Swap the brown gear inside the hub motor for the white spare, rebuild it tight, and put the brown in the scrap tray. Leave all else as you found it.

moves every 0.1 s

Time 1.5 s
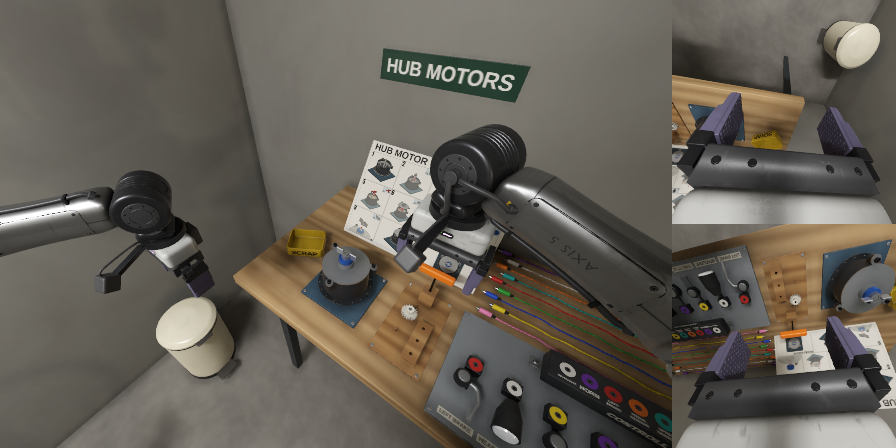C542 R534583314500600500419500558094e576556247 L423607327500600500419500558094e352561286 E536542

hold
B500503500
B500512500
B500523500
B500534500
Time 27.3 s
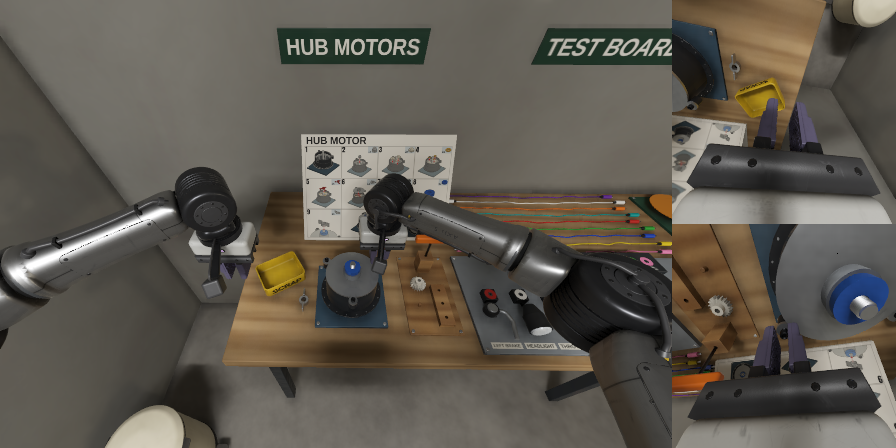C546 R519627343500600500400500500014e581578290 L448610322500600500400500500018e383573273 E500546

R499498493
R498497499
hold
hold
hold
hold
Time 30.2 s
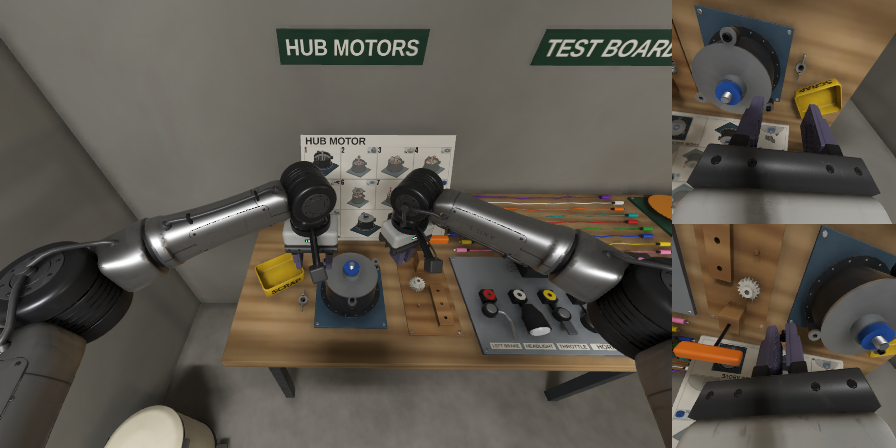C546 R533623340500600500409500459009e593575285 L487612330500600500400500500048e416573289 E500546

R538526493500518500500 L545508508e545501508
R538526492500517500500 L536515507
R537525493500517500500 L524520505
R535525493500517500500 L511521502
R528523494500514500500 L502517501
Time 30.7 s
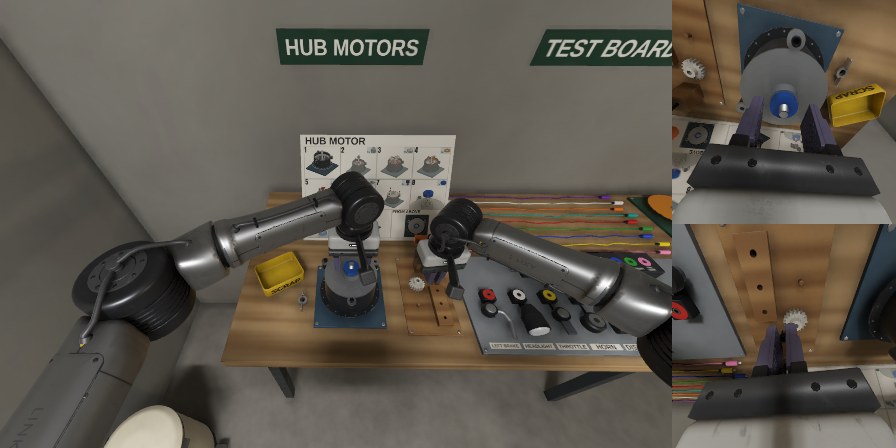C546 R553637336500600500400500491009e608582276 L504620333500600500400500500048e433577291 E500546

R518519496500509500500 L500511500
R509515499500505500500 L500506500
R504510500
R501505500
R500502500
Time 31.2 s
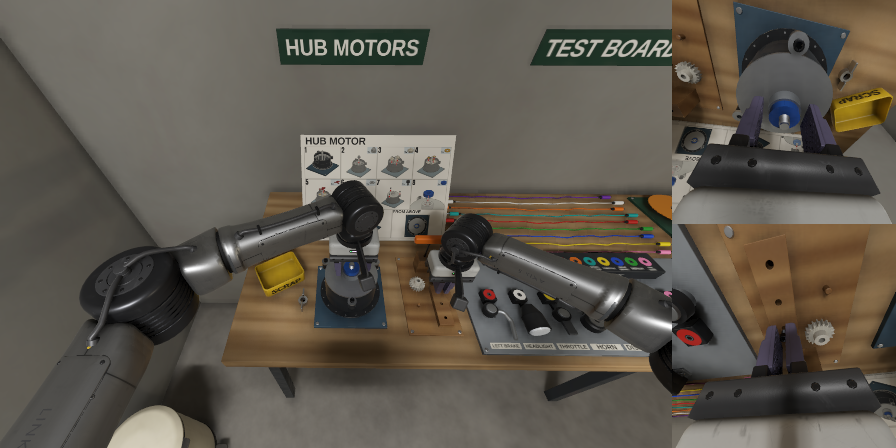C546 R559644335500600500400500500009e611585274 L504624333500600500400500500048e434579291 E500546

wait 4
L500500500500500500460
L500500500500500500460
L500500500500500500460
hold
L500500500500500500460
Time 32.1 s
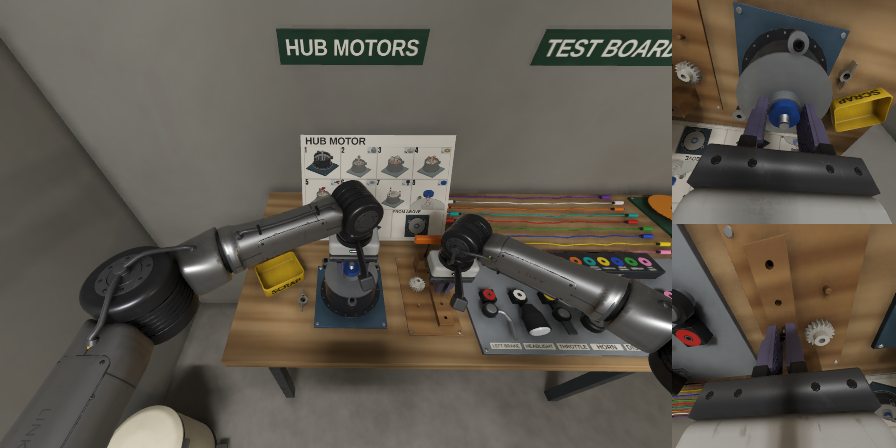C546 R559644335500600500400500500009e611585274 L504624333500600500400500500038e433579291 E500546

L500500500500500500465
hold
hold
R500501500 L500494500
R499502500 L500483500
R499504500 L499474500
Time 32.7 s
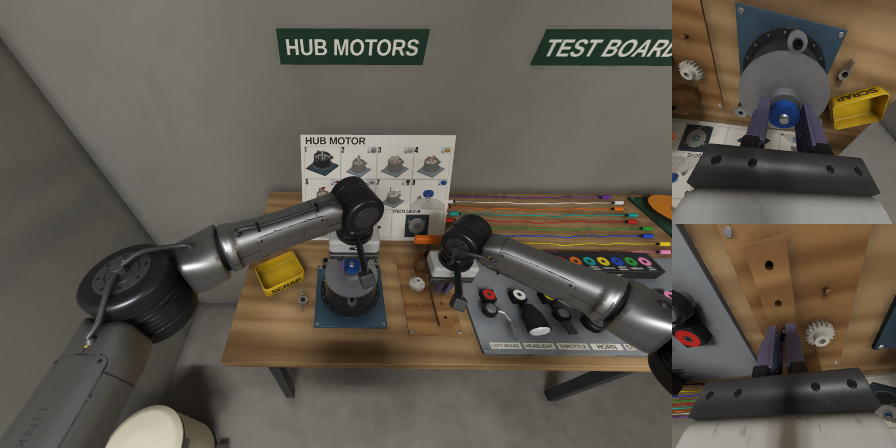C546 R559645335500600500400500500009e611585274 L504620333500600500400500500034e433577291 E500546

R500507501 L498471498
R500507500 L494480492
R500506500 L488495484
L481511477
R499502500 L477524472e465512495
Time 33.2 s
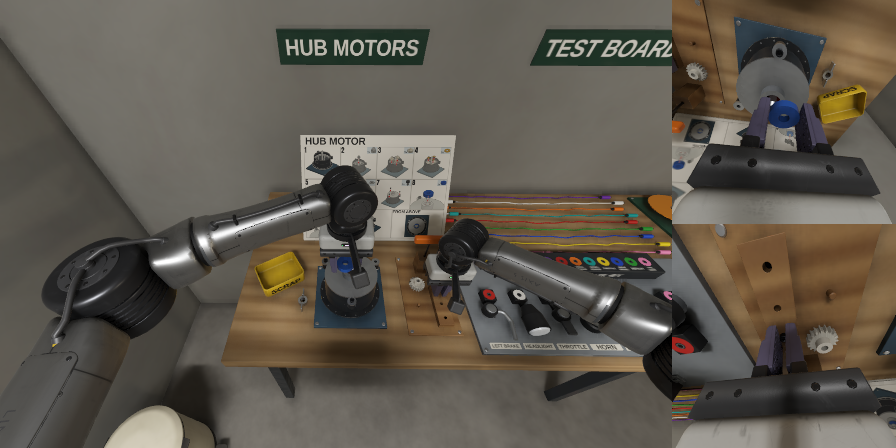C546 R559648335500600500400500500009e611587274 L500613328500600501400500500034e425575291 E500546

L475532469e463514493
Re500497501 L474533467e466518491
L474534468e468521490
L475536469e471520489
L478538473
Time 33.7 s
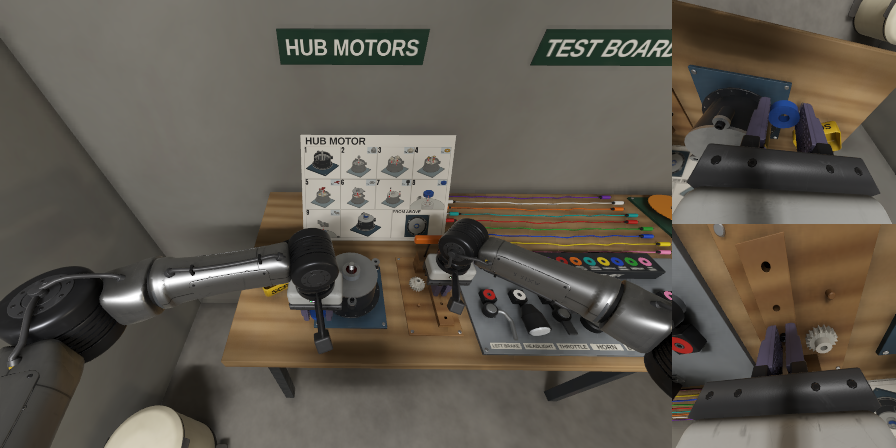C546 R558648335500600500400500500009e610586274 L485632310500600501400500500034e407584285 E500546

L482541478
L488540484
L494533492
L498522498
L500513500
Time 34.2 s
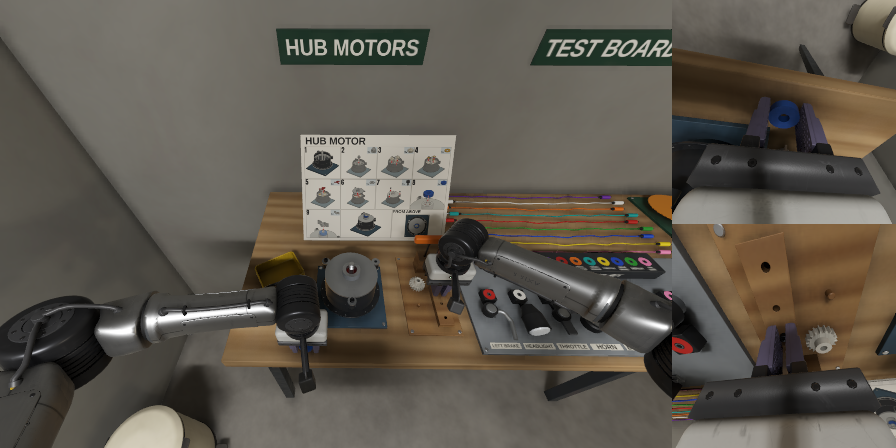C546 R558648335500600500400500500009e610586274 L479651302500600500400500500034e401595281 E500546

L500507500
hold
hold
R500501499500500500510 L500501500500500500520
R500501499500500500507
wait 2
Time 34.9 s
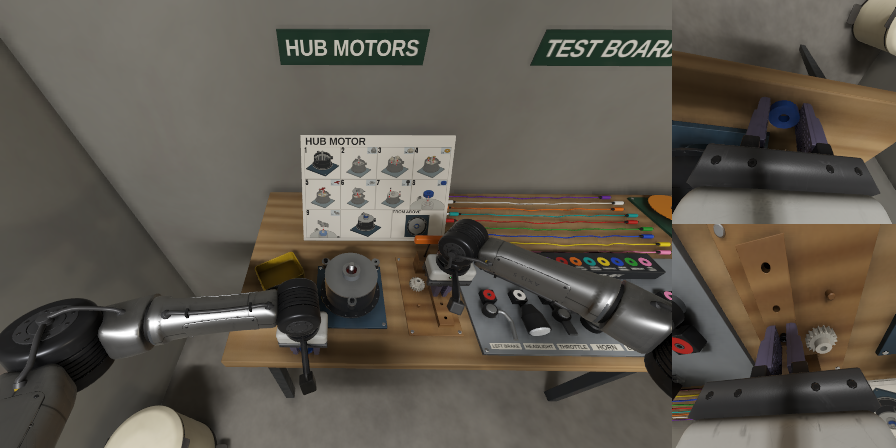C546 R558648335500600500400500500015e610586274 L479653302500600500400500500034e401596281 E500546

hold
hold
hold
hold
hold
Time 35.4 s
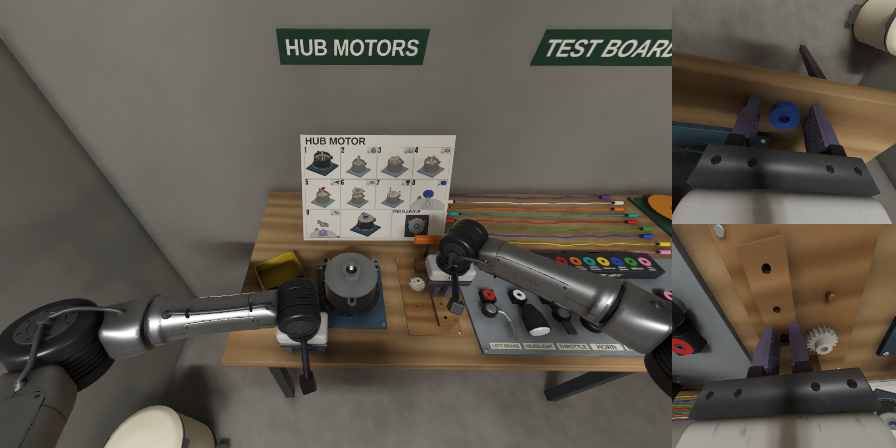C546 R558648335500600500400500500016e610586274 L479653302500600500400500500054e401596281 E500546

hold
R500494500 L499493500
R499484500 L498481501
R493474499 L493470505
R484468497 L483462512e486474499
